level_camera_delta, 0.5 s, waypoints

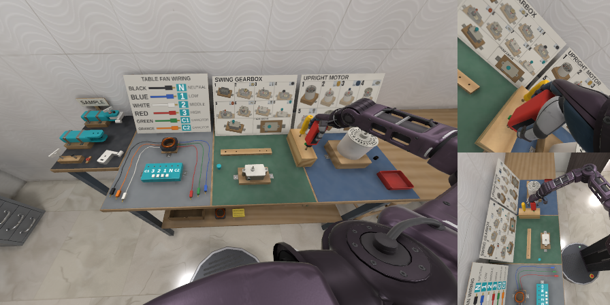R 353 452 455, 0 100 0, -3 0 100, 56, tips 13 5 105, 17 73 105, 3 74 105, -11 74 102, -23 75 92. Base. Head -17 52. Camera 1450, 0 79 61, 100 0 0

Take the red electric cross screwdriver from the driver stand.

R500499500500500500487t500506500i500491500m500492500r500492500l500496500 B500500500
